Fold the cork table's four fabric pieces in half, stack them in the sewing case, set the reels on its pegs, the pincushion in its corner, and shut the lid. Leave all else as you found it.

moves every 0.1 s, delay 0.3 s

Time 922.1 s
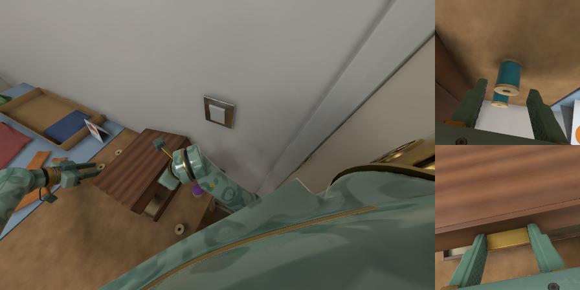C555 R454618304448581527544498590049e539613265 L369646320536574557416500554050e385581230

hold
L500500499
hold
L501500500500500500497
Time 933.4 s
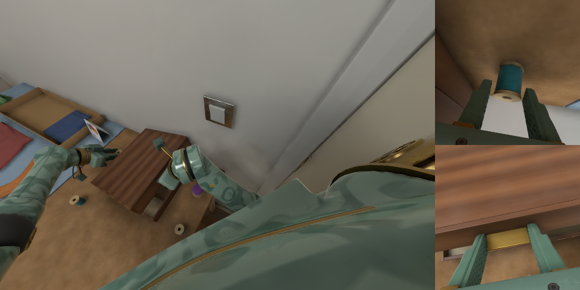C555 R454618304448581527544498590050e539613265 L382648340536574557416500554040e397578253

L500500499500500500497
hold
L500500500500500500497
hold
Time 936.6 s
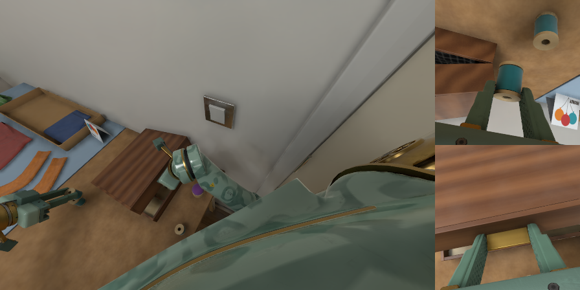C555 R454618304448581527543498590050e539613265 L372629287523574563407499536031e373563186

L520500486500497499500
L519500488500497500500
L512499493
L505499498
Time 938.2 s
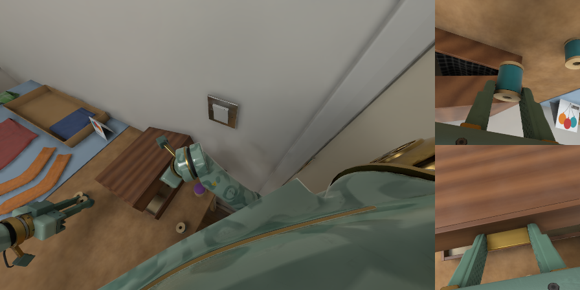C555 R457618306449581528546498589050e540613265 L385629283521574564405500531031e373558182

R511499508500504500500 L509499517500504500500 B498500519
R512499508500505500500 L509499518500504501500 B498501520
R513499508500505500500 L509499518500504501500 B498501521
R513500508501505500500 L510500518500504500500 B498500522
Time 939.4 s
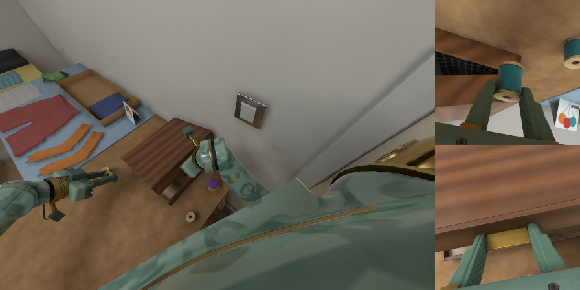C555 R473618316455581538562498578050e549614264 L398629307533574558413500549031e377577203

R511500505500504499500 L511500515500504500500 B498500520
R510500504500504499500 L511499514500504500500 B499500518
R510500504501503500500 L510499512500503500500 B499500517
R509500504501503500500 L509499511500502500500 B499500515
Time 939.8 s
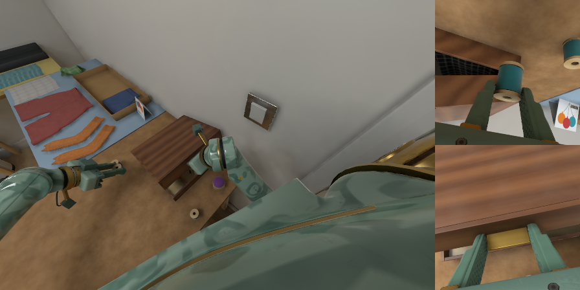C555 R479618319458581540568498574050e552614264 L403629314537574556416500555031e379580212

R507500504500502500500 L508500509500502500500 B499500513
R506500503500502500500 L507500508500502500500 B499500511
R505500503 L506500507500502500500 B499500509
R503500502501501500500 L504500505 B499500507
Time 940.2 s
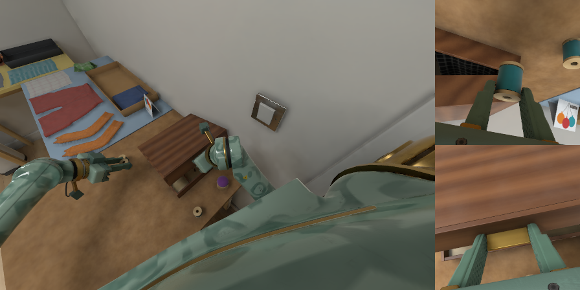C555 R483618320460581542571498570050e554614263 L407629319539574554419500558031e381582218

R502500501 L503499503500501500500 B499500505
R500500501
hold
hold
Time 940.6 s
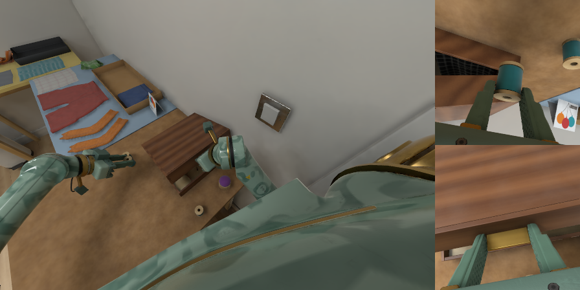C555 R485618321461581543572498569050e555614262 L409629321540574554420500560031e382582220

R498495501501500501505
R497490503501500502500
R496487504
R495486505501501502500
R494484506502500502500
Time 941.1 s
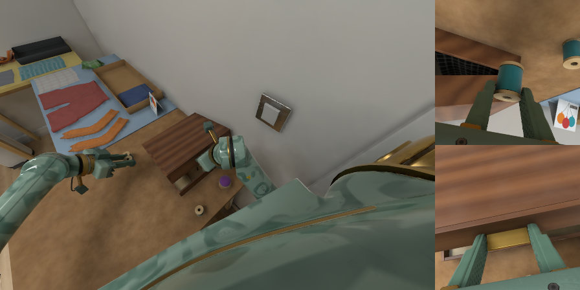C555 R485617321461581543573498569050e555614262 L410629322540574553420500560031e382582220

R493483507502500502500
R492483508502500502500
R491482509503500502500
R490481510503500502500
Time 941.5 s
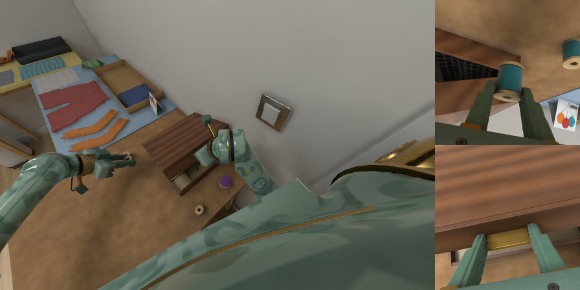C555 R483611323459580544573499569050e553614268 L410629322540574553420500560031e382582220

R489481511503500502500
R488481512503501502500
R487481513503501502500
R486481514502500502500
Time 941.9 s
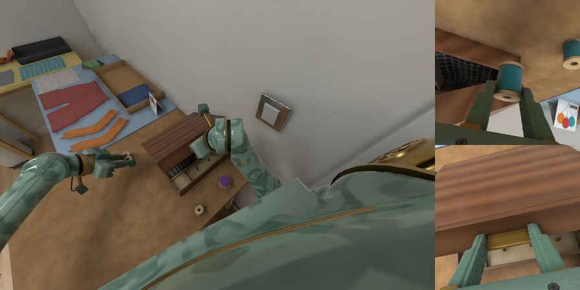C555 R480604326457577546572499569050e548613275 L409629322540574553420500560031e382582220

R485481515502500502500
R484481516503501502500
R483482516503501503500
R483483517503501503500
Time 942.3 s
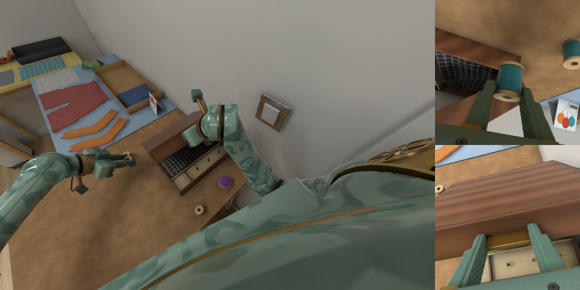C555 R475595332455575548572499569050e542610284 L409628322540574553420500560031e382582221

R482484518503501502500
R481485518503500502500
R481486519503500502500
R480488519503500502500e482491505 L500500500
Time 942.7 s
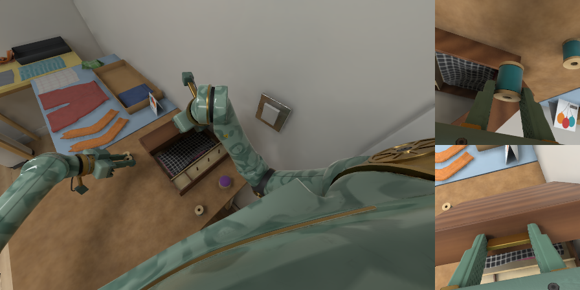C555 R469587339452571551573500569050e534606291 L410629322540574553420500560031e382582220

R480489520503501502500e483491503
R479490520503500502500e482491502
R479492520503500502500e482492501
R479493520503501502500e483492500
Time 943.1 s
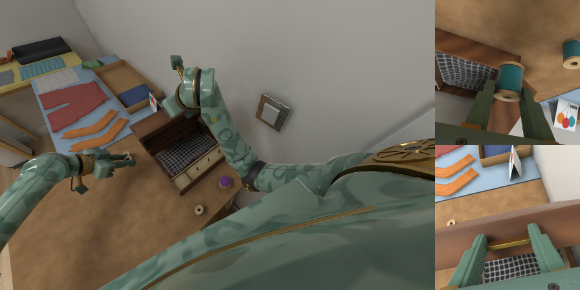C555 R461581347450568553573499569050e526601295 L410629322540574553420500560031e382582220

R479495520502501503500e484492499
R479496520502501502500e485492499
R480498519503501502500e486492499
R480499518503500502500
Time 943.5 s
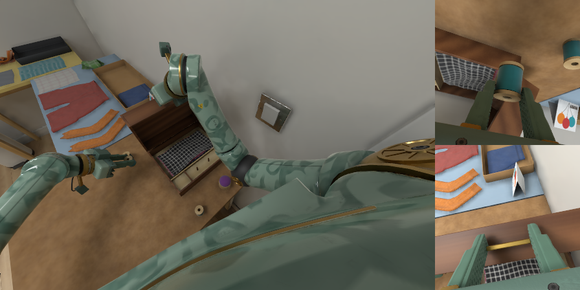C555 R453576356448565556572499569050e518597297 L410629322540574553420500560031e382582220

R481500517502501502500
R481501517502501502500
R482502516502500501500e495492505
R483503515502500501500e500493510
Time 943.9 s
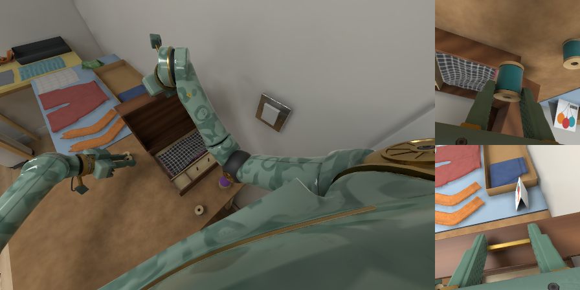C555 R444574364445561558572499569050e512592297 L410629322540574553420500560031e382582220

R484503514502500501500e498493507
R485504513502501501500e495493502
R486504511502501501500
R487504510502500501500
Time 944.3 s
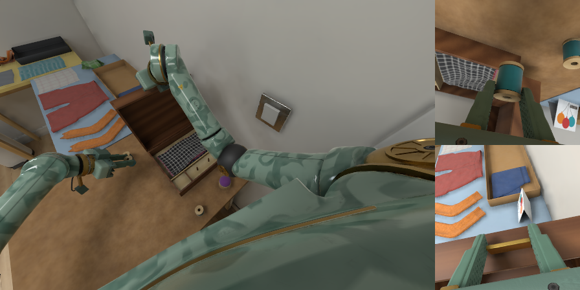C555 R437574372444558559572500569050e509588300 L410629322540574553420500560031e382582220

R488504508
R490504507
R491504505501500500500
R495503502
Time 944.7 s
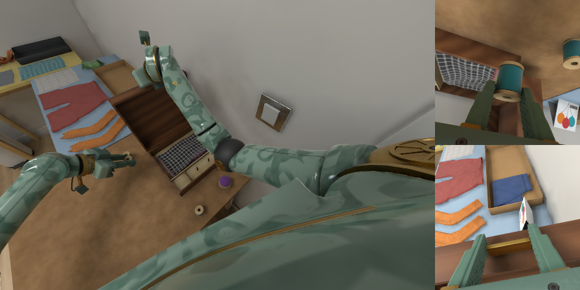C555 R431575378443555561573500569050e507584302 L410629322540574553420500560031e382582220

hold
hold
R498502498500501501514
hold
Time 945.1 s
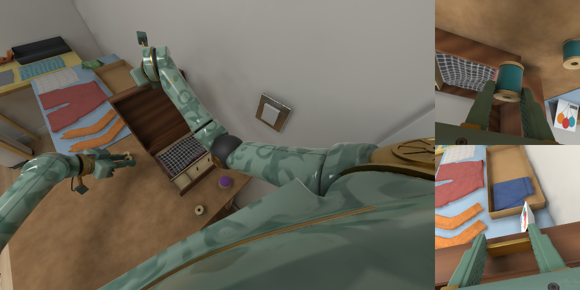C555 R429576381442554561572499569050e505582303 L410629322540574553420500560031e382582220

hold
hold
R501500500500500500509
hold
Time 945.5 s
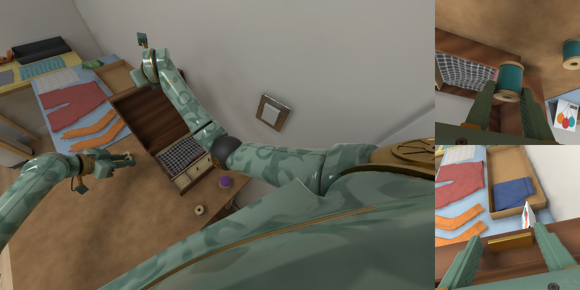C555 R428577381442554561573500568064e505582302 L410629322540574553420500560031e383582220

R501499499
R503493497
R505487495 L503499499
R505484495 L515499495
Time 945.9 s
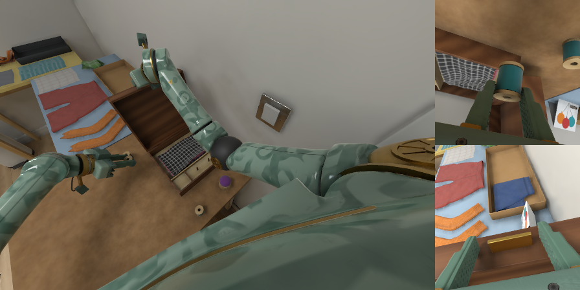C555 R428577381442554562573500568073e505583302 L410629322540574553420500560031e382582220

R505484495 L528500491500499500500
R504484496 L533500490
R503484498 L534500491500499500500
R501484499 L533499493500499500500
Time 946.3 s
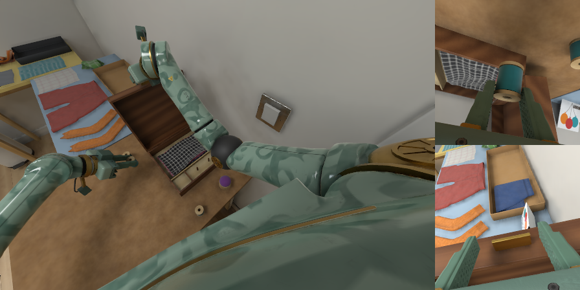C555 R430572379442554562573500568073e505582302 L414629320540574553420500560031e383583220

R500484500 L533500493500499500500
R500484500 L532500495500499500500
R501484500 L531499496500499500500
R500484501501500501500 L530500498500499500500
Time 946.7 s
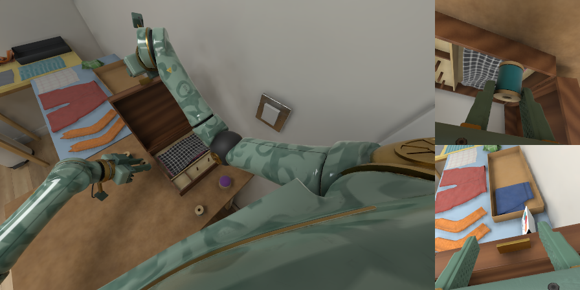C555 R431565378442554562573500568073e505580304 L429629317539574554419500558031e385586218

R500484502 L529500500500499500500
R500484502 L528499501500499500500
R500484502 L527500502
R500484503501500501500 L527501502500499500500
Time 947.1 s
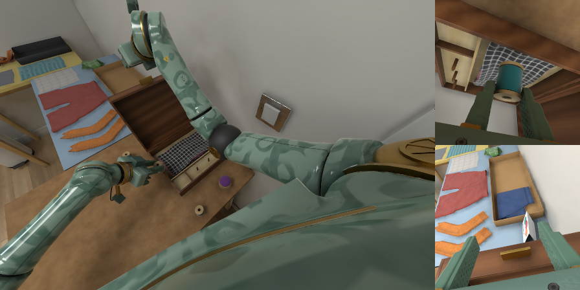C555 R431558379442553562573500568073e503576307 L442629316538574555418500557031e389590220

R499483504e500490508 L527500503
R498484504501500501500 L527500504500499500500
R499484504501500501500 L526501505
R498483505501500501500 L526501506500499500500
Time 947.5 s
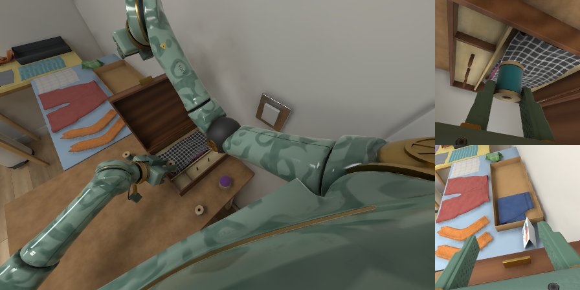C555 R430551380441552562573500568073e502572309 L454629317537575555417500556031e396595224

R498483506501500501500 L526501507
R497483506502500501500 L525501508
R496483507502500501500 L524501509500499500500
R496484508501500501500 L524501510
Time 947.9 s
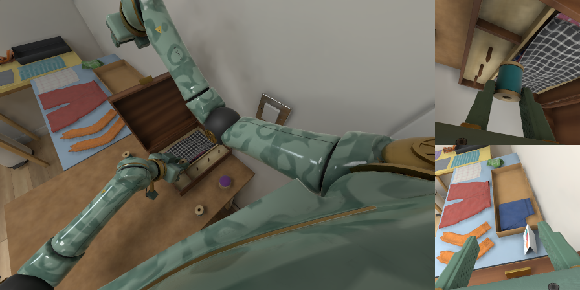C555 R429544382441550563573500568073e502567312 L466629319537575556416500555031e403599230

R496484508501500502500 L522501510
R497490505 L513500507
R499496501
hold
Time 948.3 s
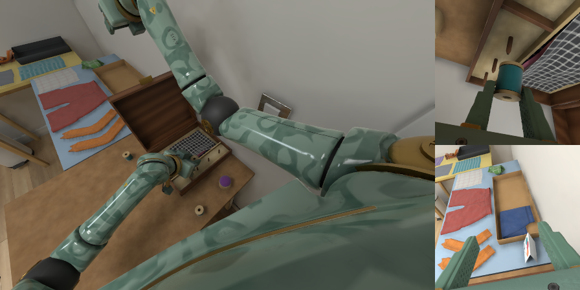C555 R427536386440548564573500568073e500559314 L478630324536575556416500554031e414601237

hold
hold
L501500500
L503500502
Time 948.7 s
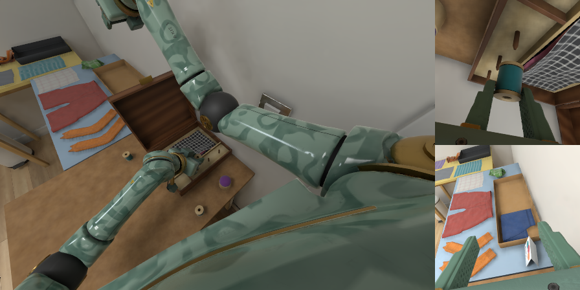C555 R427535387440547564573500568073e499558314 L479630325536575556416500554031e415601238

L507500505
L512500510
L516501513
L518501515
L520501516
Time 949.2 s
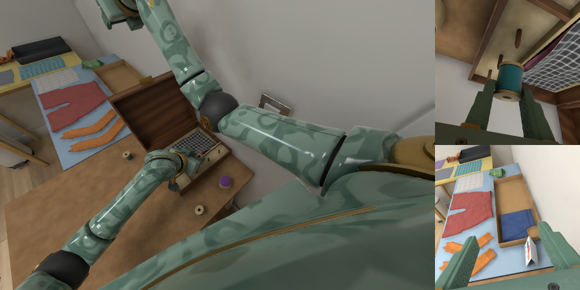C555 R427535387440547564573500568073e499558314 L480630326536575556416500554031e417601239

L521501517
L521501517501501500500
L520501517
L519501516
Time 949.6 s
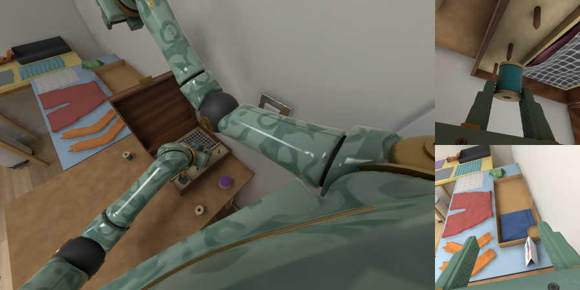C555 R427535387440547564573500568073e499558314 L489631334536575556416500554031e426600248

L517500513
L514500511500500500500
L509500507
hold
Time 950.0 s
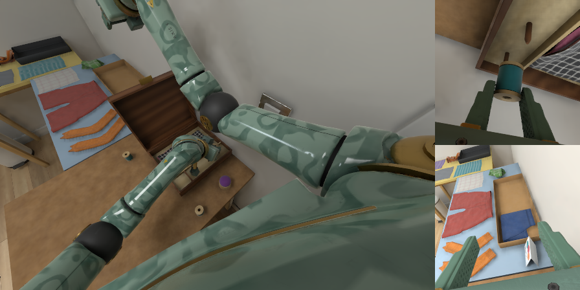C555 R427535387440547564573500568073e499558314 L497632341537574556416500555031e434597254

hold
hold
hold
L500501499
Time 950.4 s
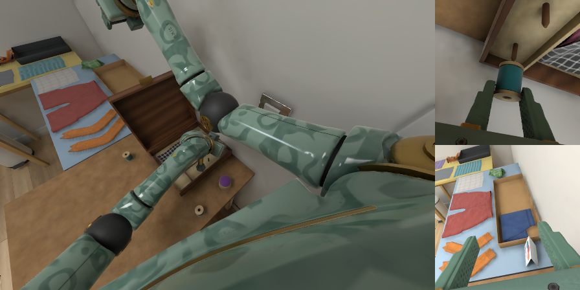C555 R427535387440547564573500568073e499558314 L500632344537574556416500555031e437596256

L499503499
L499504498
L499503498
L499502499
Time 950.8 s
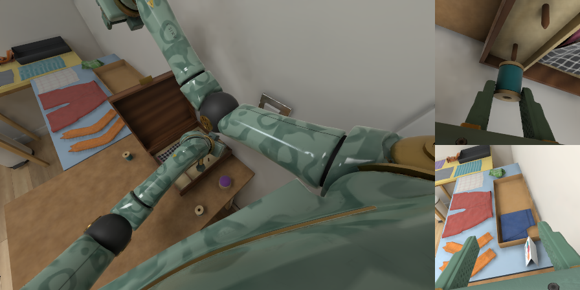C555 R427535387440547564573500568073e499558314 L500633344537574556416500555031e437596255

L500503499
L500504499
L500504500
L500504500
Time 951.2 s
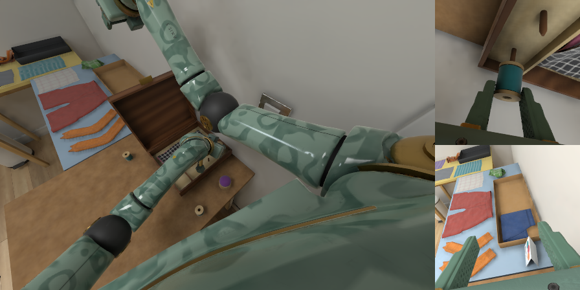C555 R427535387440547564573500568073e499558314 L500634343537574556416500555031e436597255

L500505499
L500506499
L500506500
L500505500
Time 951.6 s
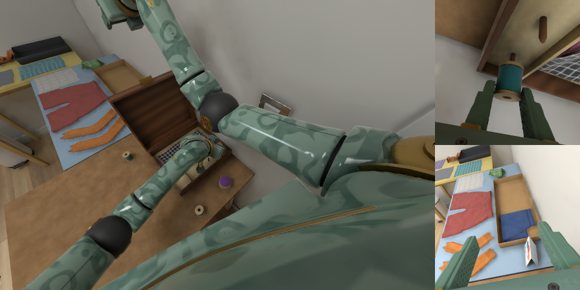C555 R427535387440547564573500568073e499558314 L500636343537574556416500555031e437597255

L500504500
L500505500
L500505499
L501503499
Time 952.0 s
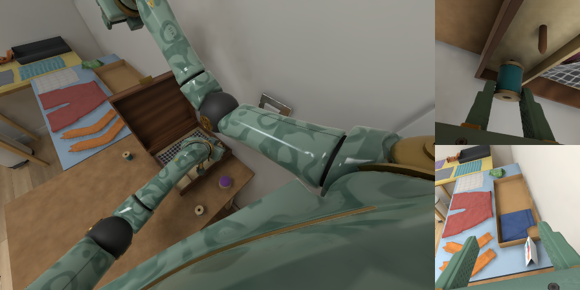C555 R427535387440547564573500568073e499558314 L500639343537574556416500555031e437597254

L501502500
L500501500
hold
hold
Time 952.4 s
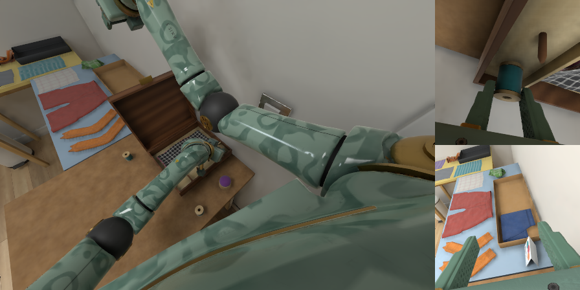C555 R427535387440547564573500568073e499558314 L500641343537574556416500555031e437598254

hold
L500500499500500500513
hold
hold
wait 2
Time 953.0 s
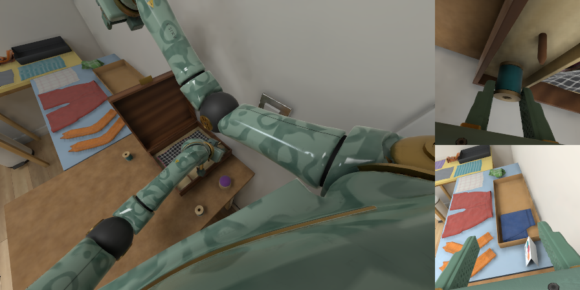C555 R427535387440547564573500568073e499558314 L500641343537574556416500555044e437598254

hold
L500492499
L500486498
L499484497
L497485496
L496487495
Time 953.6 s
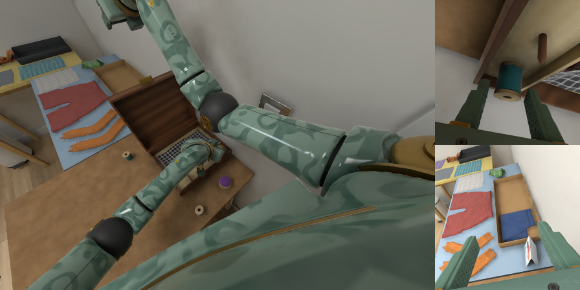C555 R427535387440547564573500568073e499558314 L500639343537574556417500555044e437598254

L495490495
L492492494
L489493492500500500503
L485494488
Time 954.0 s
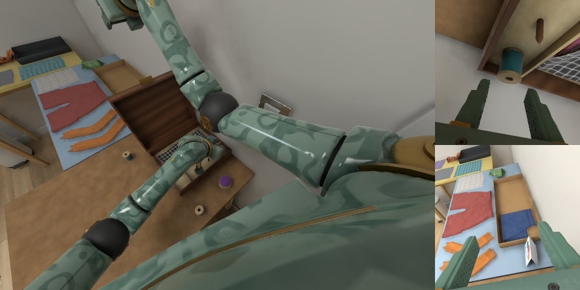C555 R427535387440547564573500568073e499558314 L499634341537574556416500555044e435598253

L479495486500499500500
L475495484
L472495483500499500500
L469495482500498500500
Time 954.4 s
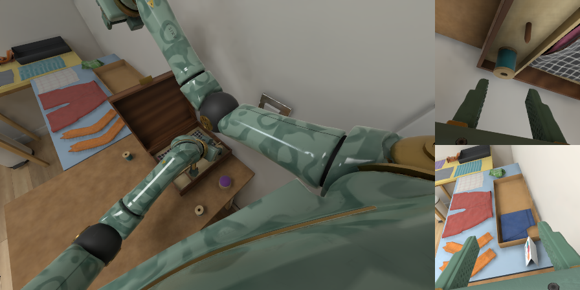C555 R427535387440547564573501568073e499558314 L494631338537574556416500555047e430599250

L468496481500498500500
L467497481500498500500
L466498482500498500500
L467499484499498500500
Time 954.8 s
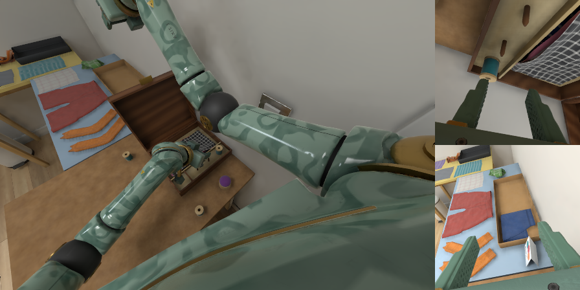C555 R427535387440547564573501568073e499558314 L481628330535574557415500553047e420601242

L469499485499498500500
L469500487500498500500
L469500488500498500500
L466500490500497501500
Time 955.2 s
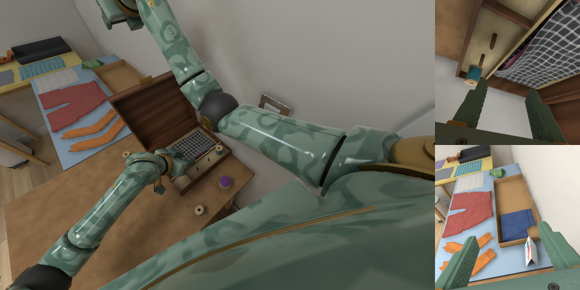C555 R427535387440547564573500568073e499558314 L467627323534574558414500550047e408600232

L464501491500497500500
L462502492500497500500
L462502493500497500500
L461502496500496500500
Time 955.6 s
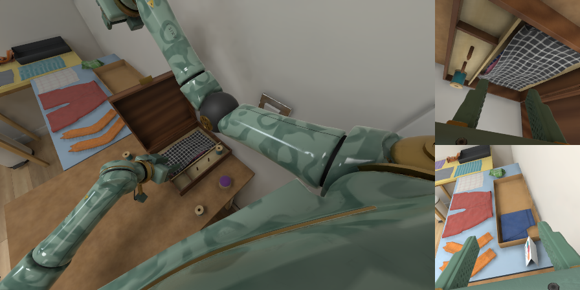C555 R427535387440547564573500568073e499558314 L453627317531574559412500547047e399597224

L462502497500496500500
L463502499500497500500
L465502501500497500500
L467502504500497500500
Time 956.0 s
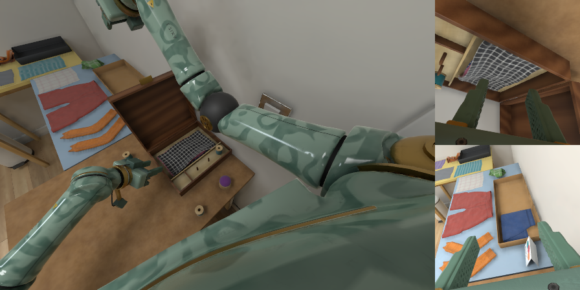C555 R427535387440547564573500568073e499558314 L435628314529574561409500542047e390592215

L470503505500497500500
L473503507500497500500
L474504509
L475505510500498501500
